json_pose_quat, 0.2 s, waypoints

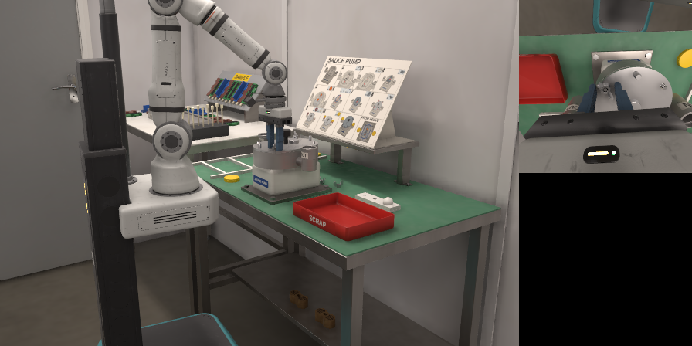R 355 -98 174, 0 0 -100, -20 98 0, 31. Base. Camera -307 -1525 529, 38 89 -27, 92 -40 -2
{"arm": {"position": [0.355, -0.098, 0.174], "rotation": [0.000, 0.102, -0.995, 0.001], "gripper": 0.031}, "base": [0.000, 0.000, 0.000]}

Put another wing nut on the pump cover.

{"arm": {"position": [0.355, -0.098, 0.178], "rotation": [0.000, 0.101, -0.995, 0.001]}}
